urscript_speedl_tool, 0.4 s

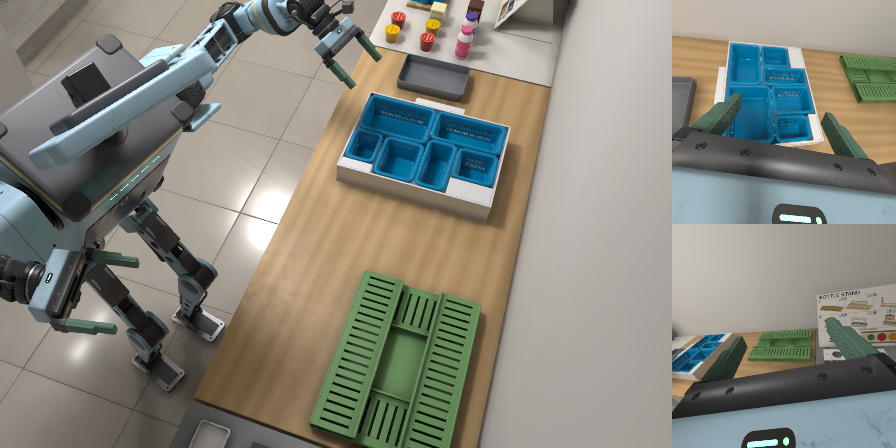R -331 862 456, 99 7 -10, -10 -2 -100, 110. L 85 1002 1159, 69 56 -46, -55 0 -83, 110. Base. Camera 1258, 1 82 57, 100 -2 0

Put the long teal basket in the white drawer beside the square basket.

halt
